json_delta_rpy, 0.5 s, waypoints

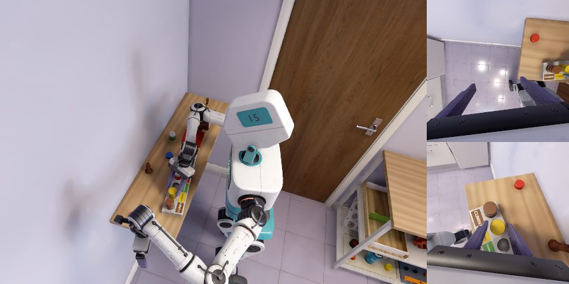R 407 21 81, 25 37 -89, 82 -57 -1, 56. L 441 370 235, 0 0 -100, 0 -100 0, 128. Base. Camera 258 752 1335, -2 -65 -76, -99 -7 9

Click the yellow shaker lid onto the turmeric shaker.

{"right": {"position": {"x": -0.3, "y": -0.1, "z": 11.8}, "rotation": {"roll": 0.0, "pitch": 0.0, "yaw": -0.1}, "grip": 0.46}}
